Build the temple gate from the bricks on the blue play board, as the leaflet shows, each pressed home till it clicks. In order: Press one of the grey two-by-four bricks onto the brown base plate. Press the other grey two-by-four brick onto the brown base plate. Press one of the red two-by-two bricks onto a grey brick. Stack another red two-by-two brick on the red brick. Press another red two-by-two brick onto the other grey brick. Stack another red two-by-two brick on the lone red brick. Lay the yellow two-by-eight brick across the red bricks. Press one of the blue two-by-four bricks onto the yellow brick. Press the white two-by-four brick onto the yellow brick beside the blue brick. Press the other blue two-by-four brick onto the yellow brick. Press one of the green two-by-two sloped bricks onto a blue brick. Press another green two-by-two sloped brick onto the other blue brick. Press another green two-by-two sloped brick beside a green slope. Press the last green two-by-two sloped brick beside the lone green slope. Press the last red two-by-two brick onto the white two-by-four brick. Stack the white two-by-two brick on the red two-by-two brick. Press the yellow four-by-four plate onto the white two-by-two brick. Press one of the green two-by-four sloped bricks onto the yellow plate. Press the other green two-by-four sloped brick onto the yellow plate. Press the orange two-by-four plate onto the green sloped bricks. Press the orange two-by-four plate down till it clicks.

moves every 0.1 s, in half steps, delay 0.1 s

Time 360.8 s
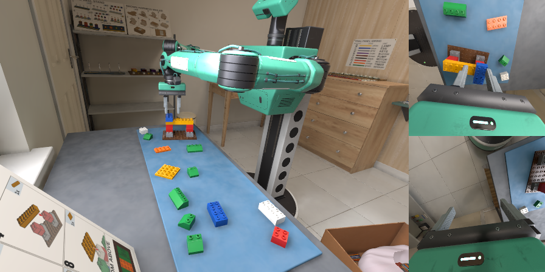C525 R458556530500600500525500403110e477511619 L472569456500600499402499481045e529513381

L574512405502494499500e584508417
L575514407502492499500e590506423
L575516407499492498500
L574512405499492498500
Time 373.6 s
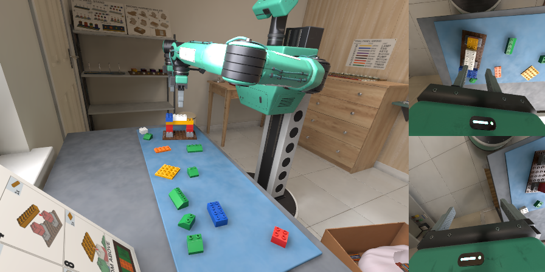C525 R458556530500600500525500403110e477511620 L480559458498600500517501402052e531508379

L537514396500496500500e572510431
L538520391500496500500e580520430
L538522388499496498500e585522434
L539524390499496498500e585518443
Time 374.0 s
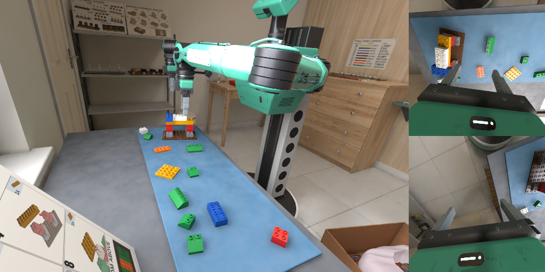C525 R458556530500600500525500403110e477510620 L487561436498600500520501402077e548510363

L538522391500496500500e590518447
L537522389500494500500e590516455
L539524390e590512462
L539524390499496498500
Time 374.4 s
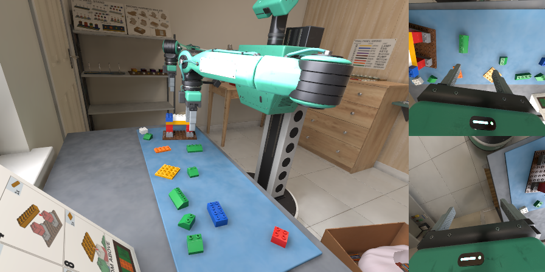C525 R458556530500600500525500403110e477510620 L495567411498600500524501403077e568514351

L537520389499496498500
L538522391500496500500
L537522389500494500500e578506484
L537522389
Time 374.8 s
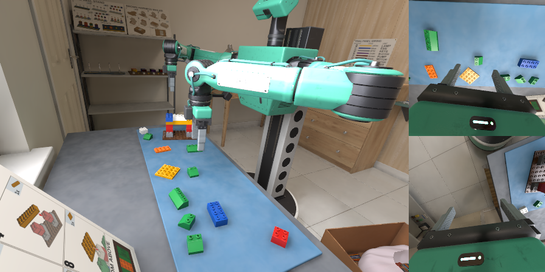C525 R458556530500600500525500403110e477511620 L503572386499600501526501404077e588517345

L538522391499496498500
L538524391499496498500
L536520395498496501500
L534520403498496501500e540504499
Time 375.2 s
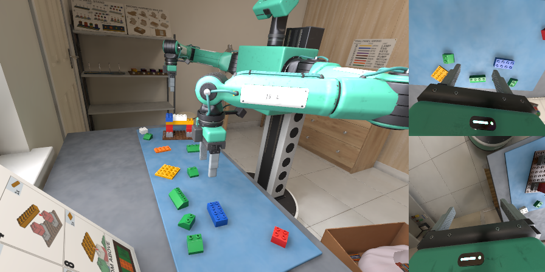C525 R458556530500600500525500403110e477511620 L511577361500600501530501404077e603519343

L527516422497496499500e526498499
L520514443
L511520469500498500500
L504524488
